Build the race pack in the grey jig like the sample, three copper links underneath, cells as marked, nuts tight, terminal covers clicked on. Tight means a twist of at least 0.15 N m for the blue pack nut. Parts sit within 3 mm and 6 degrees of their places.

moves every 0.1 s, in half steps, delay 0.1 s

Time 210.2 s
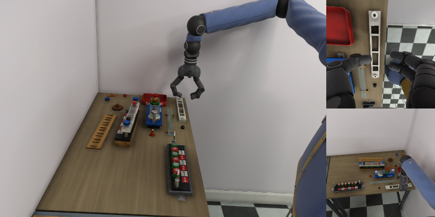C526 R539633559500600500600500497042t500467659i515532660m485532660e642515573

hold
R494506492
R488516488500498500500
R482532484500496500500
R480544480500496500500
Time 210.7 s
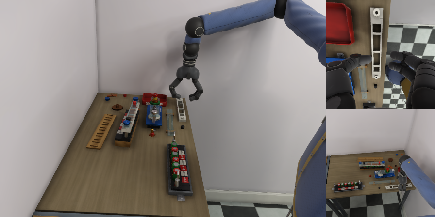C526 R537638557500600500600500499042t500467659i515532660m485532660e638517573

R484548484500496500500e468518499
R494546492
R500534496
R502524496
R500510496
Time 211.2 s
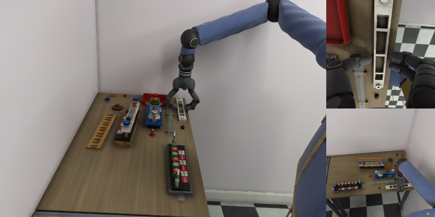C526 R534649555500600500600500501042t500467659i515532660m485532660e633521573

hold
R502496498
hold
hold
hold
Rt500506500i500495500m500495500
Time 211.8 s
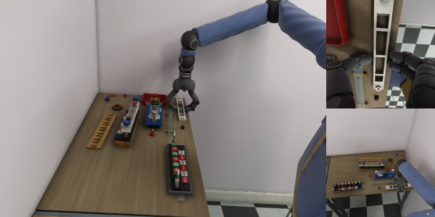C526 R534650555500600500600500501042t500467659i515532660m485532660e633522573

hold
Ri500495500m500495500
Rt500503500i500495500m500495500
Ri500495500m500495500
Rt500498499i500500501m500499500
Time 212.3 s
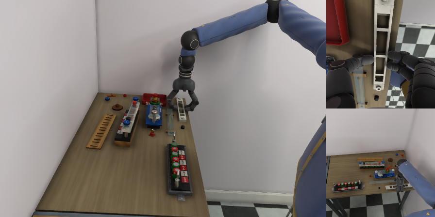C526 R534650555500600500600500501030t500473659i515526660m485526660e633522573

Rt500500498i500500499
Rt500502498i500499499m500498499
Rt500504498i500497498m500497498
hold
Rt500504499i500496499m500496499
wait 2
R500488498t500504499i500496499m500496499
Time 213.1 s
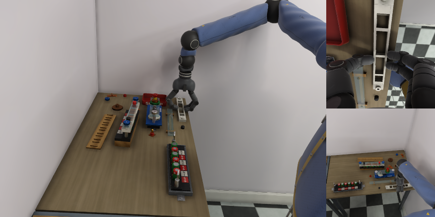C526 R534650555500600500600500501029t500473658i515524660m485524660e633522573

R500474498
R500452494
R498434490
R496418474t500506498i500496499m500496499e500462490
R493410452e494454486
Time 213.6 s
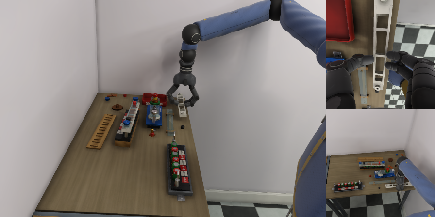C526 R534639554500600500600500501027t500473658i515523659m485523660e635515572

R487422426e478460484
R484442404
R482462390
R482478380e440480477
R480486378e432480473
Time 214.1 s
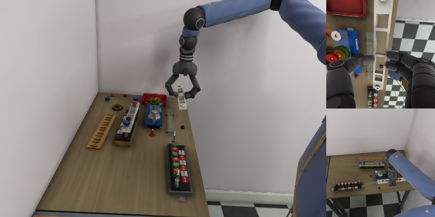C526 R530623530500600500600500501027t500473659i515523660m485523660e625506566

R480488376500500500500e430484473
R482490376e428488471
R480490378e427488467
R480490378e423488461
R480490376e421488457
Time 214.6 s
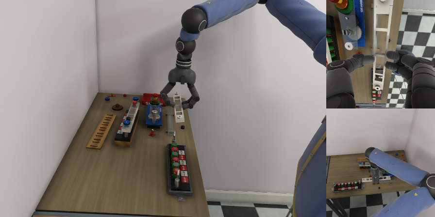C526 R524620496500600501600500501027t500473659i515523660m485523660e603500556

R480490376e419490453
R480488376e419492449
R480488378e419494445
R480490378e419494439
R480496378e419498433
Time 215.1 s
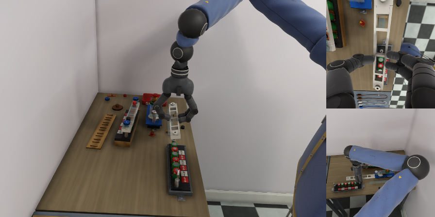C526 R518618462500600501600500501027t500473659i515522660m485523660e579496539

R482504380e421504433
R486520402e431516443
R489534428
R495536462
R500530488
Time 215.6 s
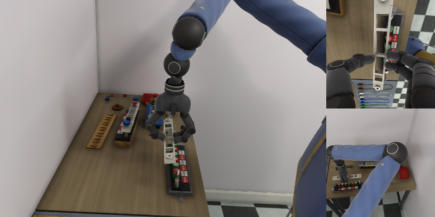C526 R514623436501600501600499501027t500473659i515522660m485523660e561499524

R502516500
hold
hold
hold
hold
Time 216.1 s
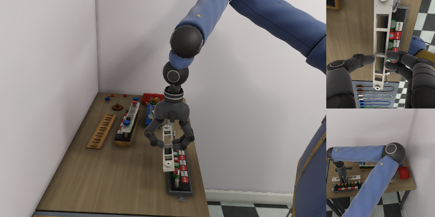C526 R514627436500600500600500501027t500473659i515522660m485523660e560501525

hold
hold
R504498498
R508498498500500504500
R510496498500500506500
R512496498500500506500
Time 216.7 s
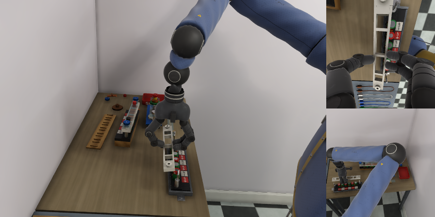C526 R515627436498600500600502501027t500473659i515522660m485523660e561501526

R510498498500500508500
R512498498500498508500
R512496498500498508500
R512496498500500508500
R512498498498500506500
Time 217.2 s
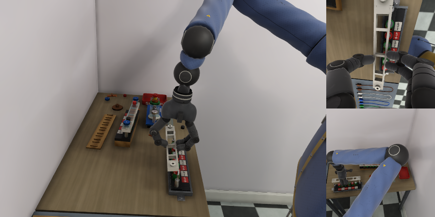C526 R517626436492600500600508501027t500473659i515522660m485523660e564501528

R512498498498500506500
R512498498
R510496498
R510496498
R510498498
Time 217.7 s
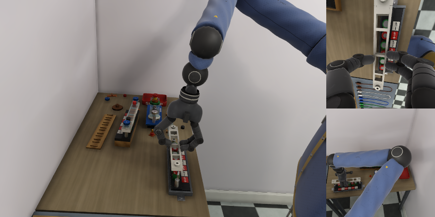C526 R520626437487599499599513501027t500473659i515522660m485523660e566501531

R508500498
R504502496
R500506496e498502498
R500508498
R502508498
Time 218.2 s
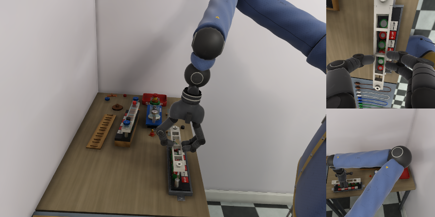C526 R522628436488599499599513501027t500473659i515522660m485523660e566501531

R502508498
R500504498
R500500498
hold
hold
R502500498
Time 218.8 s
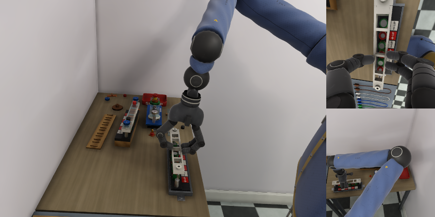C526 R522630437488599499599512501027t500473659i515522660m485523660e565502531

R500504498502500500500
R500508496
R500508496
R502508498t500506497i500497500
R502506498
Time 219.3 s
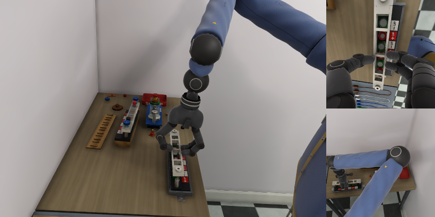C526 R522632437488599499599512501027t500473659i515523660m485523660e564504530

R500508496
R500508496
R502508498
R502508498
R500508496
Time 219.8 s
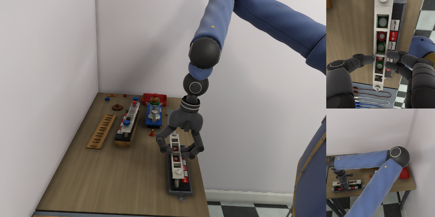C526 R522635437488599499599512501027t500473659i515523660m485523660e563506530

R500508496
R502508498
R502508498
R500498498
R500496498
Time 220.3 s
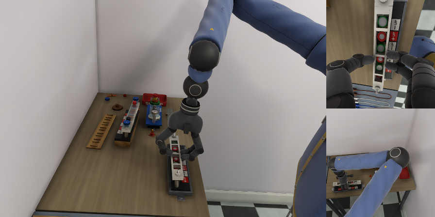C526 R522636437487599499599513501027t500473659i515523660m485522660e562507530

hold
hold
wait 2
R500498498500500502500
R500500496500502502500
hold
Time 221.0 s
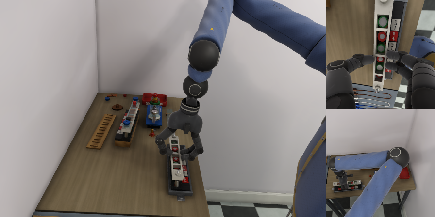C526 R521636437487599499599513501027t500474659i515523661m485523660e562507530

R502498494
hold
R504498496
R504498500
R502496502
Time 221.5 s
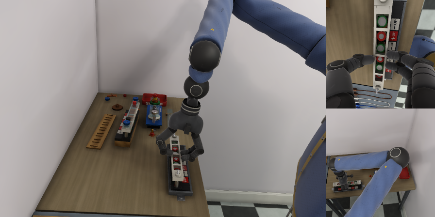C526 R522636436487599499599513500027t500473659i515523661m485523660e562508531

R500496500
R498498500
R496498496
hold
R500498494
